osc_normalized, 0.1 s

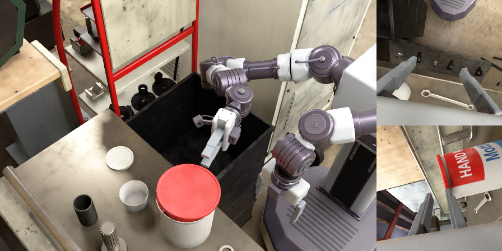R 612 -200 185, 94 34 3, 2 1 -100, 28. L 513 -28 75, 0 0 -100, 0 100 0, 104. Camera 1054 198 1093, -43 -44 -79, -72 69 1

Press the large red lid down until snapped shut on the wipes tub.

[0.026, 0.005, -0.001, 0.000, 0.000, 0.000, 0.45, 0.000, 0.000, 0.000, 0.000, 0.000, 0.000, -1.00]
